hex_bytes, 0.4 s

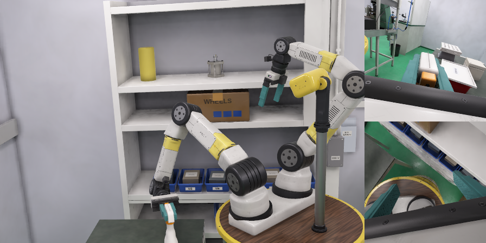R 369 407 1860, -22 95 22, 70 0 71, 110. L -88 759 1486, 22 4 -98, -98 -1 -22, 24. Camera 1709, -1 25 97, 100 6 0

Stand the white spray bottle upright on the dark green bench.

8008018008008008000008008007FF8078008035D7
